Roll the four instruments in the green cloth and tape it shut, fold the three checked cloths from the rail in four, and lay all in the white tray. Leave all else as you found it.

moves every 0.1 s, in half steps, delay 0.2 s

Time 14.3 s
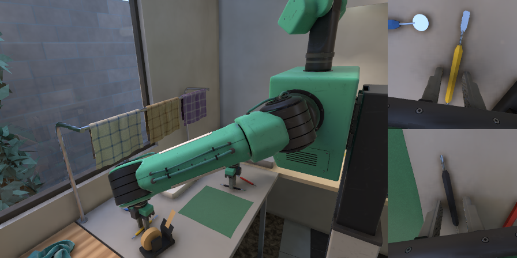C521 R545682499500600500549500587032e633626530 L437686432499600500584500446030e461578358

hold
L502498501
hold
hold
hold
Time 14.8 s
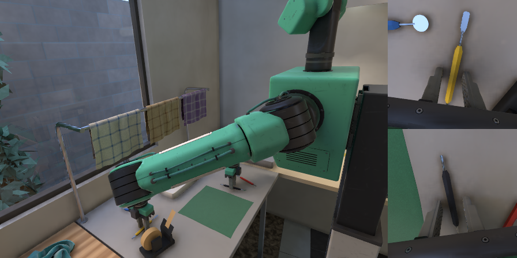C521 R544683499500600500549500587032e633626530 L437686432499600500584500446030e461578358

R502502499
R502504499
R502504499
R502504499
R502504499
R502504499
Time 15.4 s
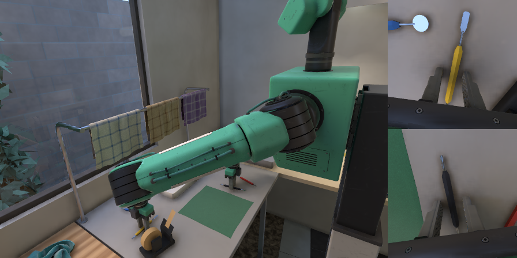C521 R544683499500600500549500587032e633627530 L437686432499600500584500446030e461578358

R502506499
R502506499
R502504499
R502498499
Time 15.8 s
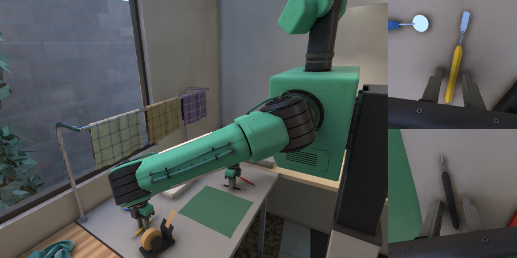C521 R544684499500600500549500587032e633627529 L437686432499600500584500446030e461578358

hold
hold
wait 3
R502498501500500500495 L502496499500500500495
R502496501
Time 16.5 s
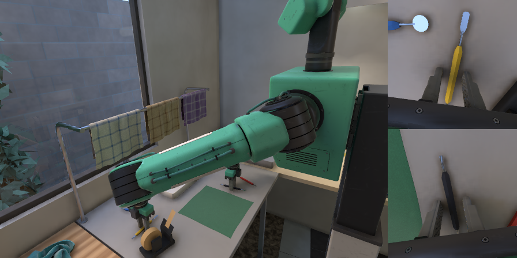C521 R544685498500600500549500587032e633627529 L437686432500600500584500446030e461578358

R502496499500500500495 L502496499500500500495
hold
R502498499500500500495 L502496499500500500495
hold
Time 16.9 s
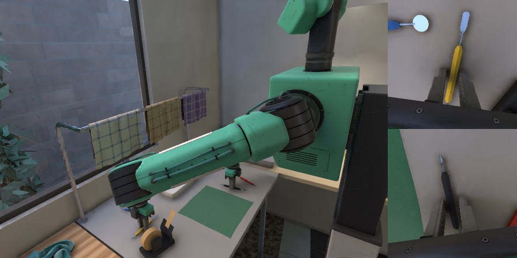C521 R545684499500600500549500587022e633627529 L437686432500600500584500446020e461578358

R502500499500500500495 L502498499500500500495
hold
R502498499500500500497 L502498499501500502497
R502498499
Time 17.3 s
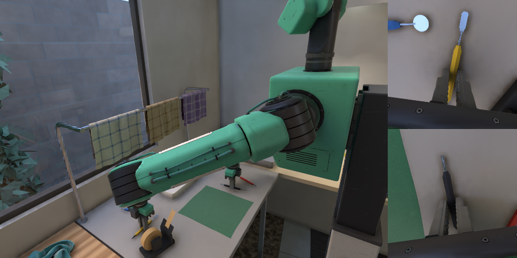C521 R545684499500600500549500587012e633627529 L437686432500600500584500446011e461578358

R502498499501500502497 L502498499500500500497
R502500499501500502497
R502500499500500500497
hold
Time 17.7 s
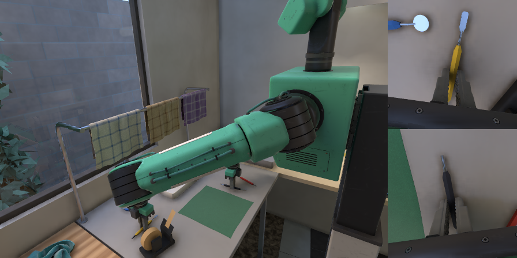C521 R545684499500600500549500587011e633627529 L437686432500600500584500446011e461578358

hold
hold
hold
R500500500 L501500498
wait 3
R500490500500498500500 L502490499
R500476500500496500500 L504478501
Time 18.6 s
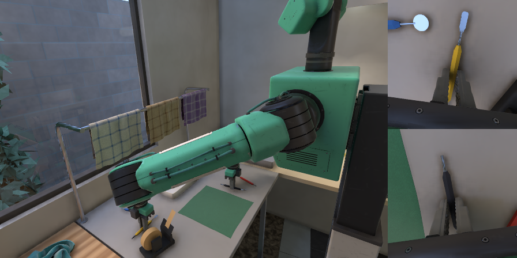C521 R544685499500600500549500587011e633627529 L437686432499600500584501446011e461578358

R501456502501492502500 L509456501
R504442505501486502500 L516438504
R503444510500476500500 L527430515500502500500
R502456512498468501500 L544434526
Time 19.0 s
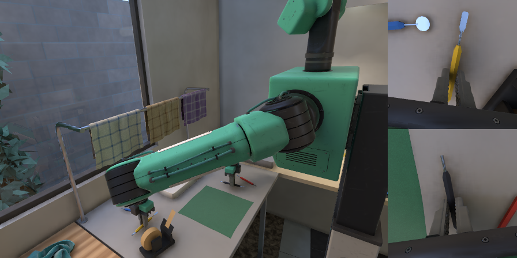C521 R544678499500600500545500589011e632626531 L438680432499600500584500446011e460576356

R500470515498464501500 L558454539499502498500e492478521
R500478515500464500500 L569476548499502498500
R500486515500464500500 L575490553
R500488513500464500500 L576496552500502500500
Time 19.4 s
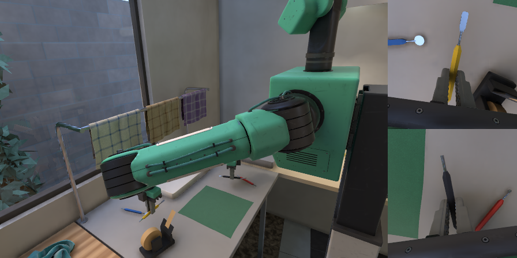C521 R544670502499600500523500597011e631621536 L448668439500600500583500444011e459570355

R502490512500464500500 L576496552500504500500
R502490512500464500500 L578496549
R500494513500464500500 L577500548e503510558
R498494513500464500500 L579504547500502500500
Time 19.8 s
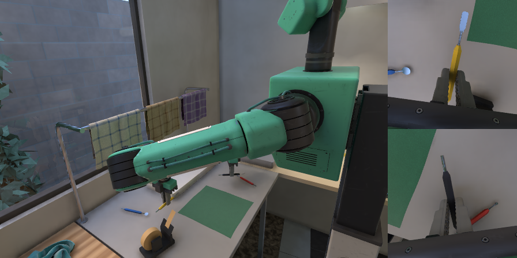C521 R544667505500600500496500600011e630617541 L464667450500600500582500443011e458572364

R500494515500466500500 L580506543
R500494515500466500500 L581510538
R500494513500464500500 L583512538
R502496512500464500500 L582514536
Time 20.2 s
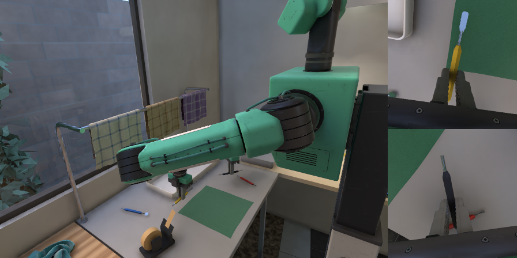C521 R544666508500600500470500595011e630613544 L481668460500600500582500442011e460575375

R500494513500464500500 L579520534
R500494513500466500500 L573530532e523530556
R499494511500468500500 L550544520e524532543
R500496508500472500500 L526552511e521532527
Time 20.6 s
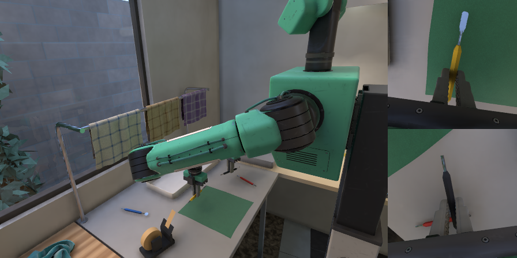C521 R543666511500600500445500584011e630609547 L498673468500600500582500442011e463581387

R499496504500482500500 L510544499
R501496502500490500500 L501528498
R500496500500494500500 L499512498
R501498498
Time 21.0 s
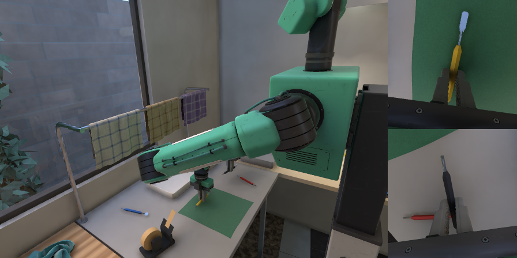C521 R543665513500600500431500573011e629606549 L503683470500600500582500442011e468587393

hold
L501498498
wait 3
L499498496
R499498496
hold
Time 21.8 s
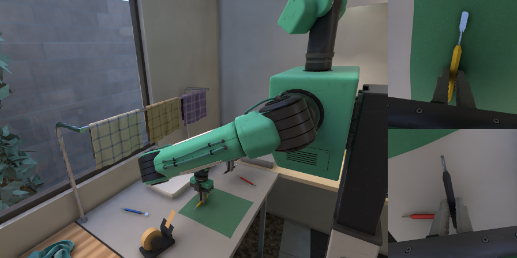C521 R543665513500600500430500571011e629606549 L503684470500600500582500442011e468588393

hold
hold
L502500499
L501502498
L501504498
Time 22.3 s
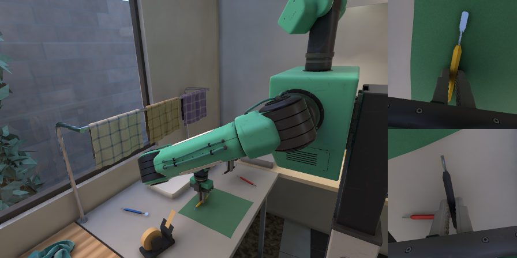C521 R543665513500600500430500571011e629606549 L503684470500600500582500442011e468588393

L501504498
L501504498
L501504498
L501504498
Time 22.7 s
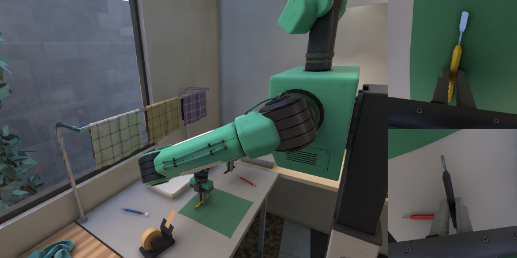C521 R543665513500600500430500571011e629606549 L503685470500600500582500442011e468589393

L501504498
L501498498
hold
hold
hold
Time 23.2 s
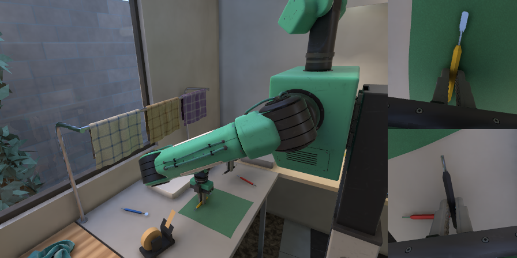C521 R543665513500600500430500571011e629606549 L503685470500600500582500442011e468589393

hold
hold
L499498498500500500509
hold
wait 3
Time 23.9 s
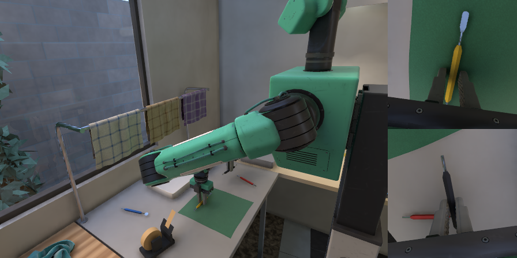C521 R543665513500600500430500571011e629606549 L503685470500600500582500442020e468589393

hold
L501490498
R499498498500498500500 L501476498500500500503
R499498496 L499456496
R495498491500496500500 L494440495500496500504
R485500479500492500500 L476436491504486499500
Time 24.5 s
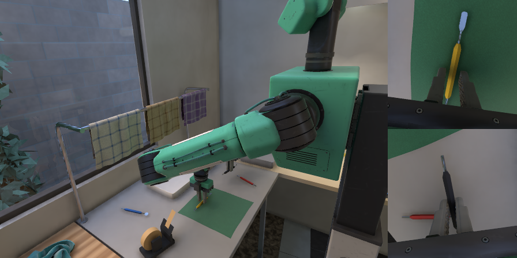C521 R543665513500600500429500571011e629606549 L503683470500600500582500442021e468588393

R476502470500492500500 L455446484506474498500
R475500466502494499500 L442462482506468500500
R478500469502494499500 L440476483506466500503
R479500473500494500500 L441484485506464498500e490488459
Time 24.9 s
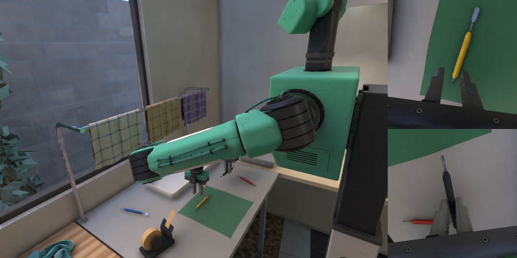C521 R540665509500600500426500568011e625608548 L498671468500600502587501451025e464582386

R482500474 L443486486506464498500e490486461
R479502473500496500500 L442486486506464500500
R479502471501494502500 L441490485508466500503
R479502471501494502500 L440490483508466500500
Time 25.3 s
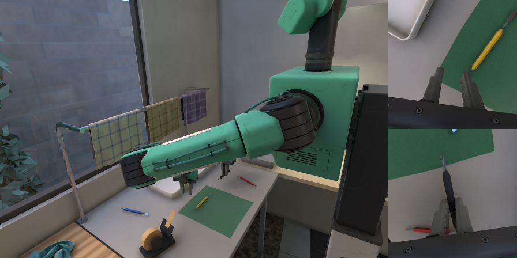C521 R535666503500600500424500565011e618610545 L485667465500600507597502475028e461579377

R478502469500496500500 L441488485506464500500
R479502471500496500500 L443490486506464500500
R479502473500496500500 L443492486506464500500
R480502475 L446494487507466502500
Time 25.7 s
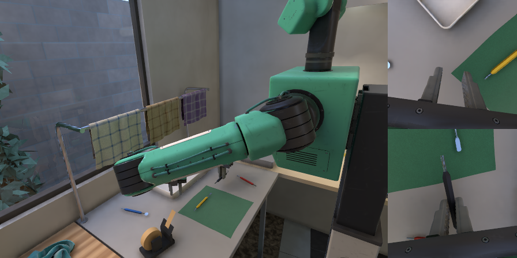C521 R529667496500600500421500562011e612613542 L470665462497599512600502505031e460578368

R482502474500498500500 L447496489507466502503
R482504474 L451500490507466502500
R479504473501496502500 L451500492507464504500e500500494
R479506471 L454502493506464505500
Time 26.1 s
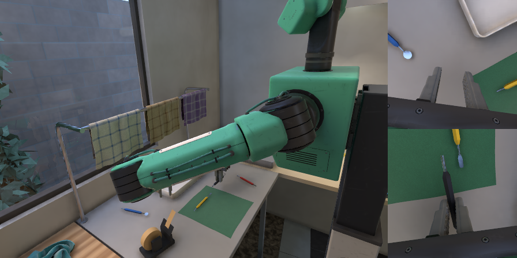C521 R525668491500600500420500560011e606615539 L458664459493598516595501531034e460578363

R476508468 L456502494506466505500
R476508470500498500500 L459504496508466506500
R478506469 L458506494508466506500
R479508471 L460508493506466506500
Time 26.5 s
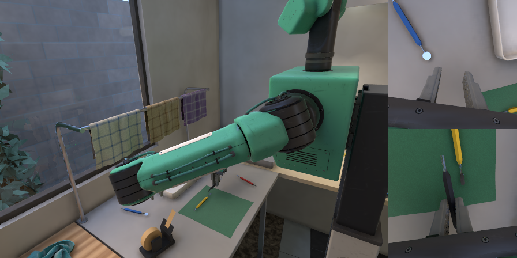C521 R519669485500600500419500559011e600617535 L448665458486597518584502555034e461579360

R479508473 L461508495504466507500
R479508473 L461508497506464506500
R481508472 L461508497506464506500
R481510472 L461510495506466506500
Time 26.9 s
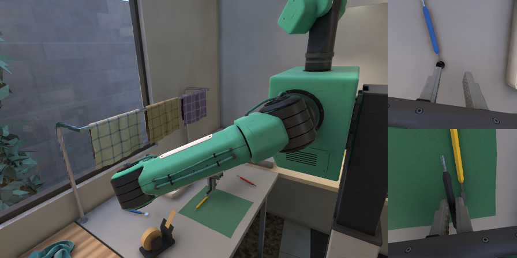C521 R514671479500600501419500558011e594618530 L438667457477596518567502575034e462581360

R481508472 L463508495506466506500e502508514
R482508476 L465506496506468506500
R485506479 L472504498504474505500
R490504486 L480504498503482503500
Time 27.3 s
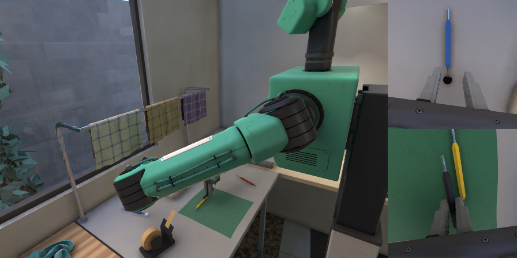C521 R510674473500600500419500558011e588620525 L430669456469594515545501589034e462584361

R495500491 L489502499503488503500
hold
R502498499
hold
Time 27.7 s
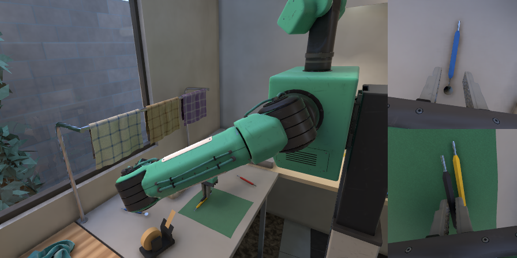C521 R507675470500600501419500558011e585620522 L425671456465593513534499594034e463585363

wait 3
R503498503 L502496501
hold
L505496503
hold
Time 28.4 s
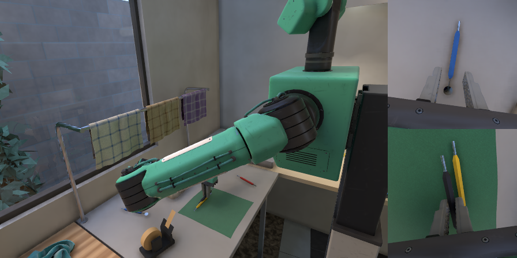C521 R507675470500600501419500558011e585620522 L425671456465593513533499594034e463585363

hold
R502500499 L500502500
R501502498 L496508501498500501497
R498508494 L491516505
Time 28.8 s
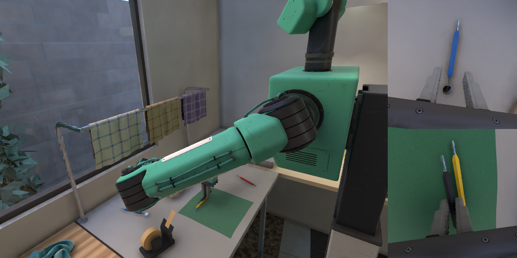C521 R507675470500600500419500558011e585620522 L426670456465593513533499594034e463585363

R496510493498500501500 L487524506
R493514492 L483530507
R493514492 L481534508
R498514494 L483532507
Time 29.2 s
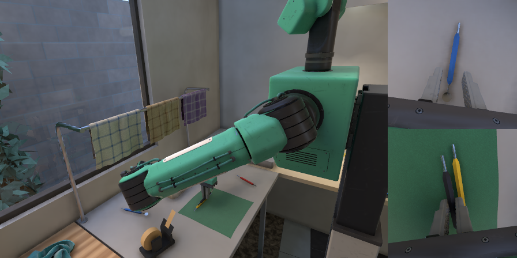C521 R506676469500600500419500558011e585621521 L423674457465593512533500594031e464587366

R499514498 L488528508
R502512499 L491518505500500500497
R502506499 L497510503
L498502501
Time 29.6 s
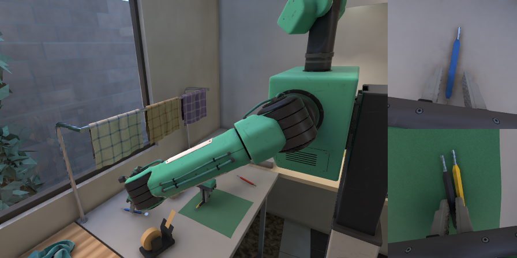C521 R505680468500600500419500558011e584622519 L419682459465593512533500594031e466591371

hold
hold
hold
hold
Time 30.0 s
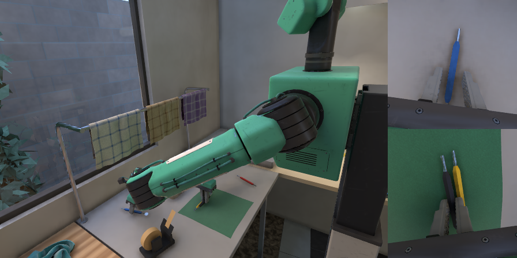C521 R505681468500600500419500558011e584622518 L418683459465593512533500594031e466592372

hold
hold
R502498499500500500506
hold
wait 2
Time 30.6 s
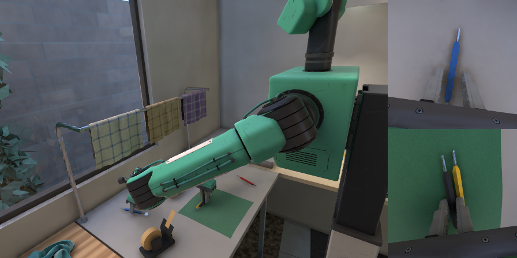C521 R505681468500600500419500558017e584622518 L418683459465593512533500594028e466592372

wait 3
L504502499
L504504499e499498511
L502504501
L501502502
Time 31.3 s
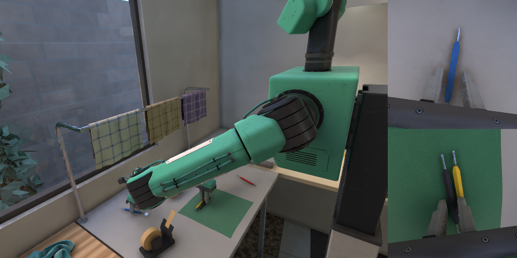C521 R505681468500600500419500558017e584622518 L419684459465593512533500594028e466592372

L502502501
L504502499
L504502499
L502504499
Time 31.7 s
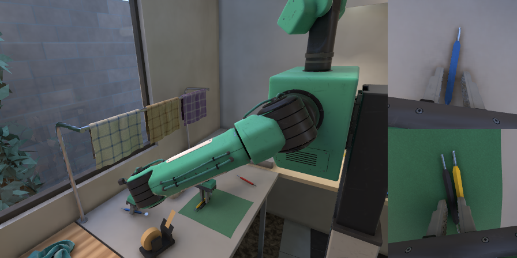C521 R505681468500600500419500558017e584622518 L418685459465593512533500594028e466592373

L502504499
L502498499
hold
hold
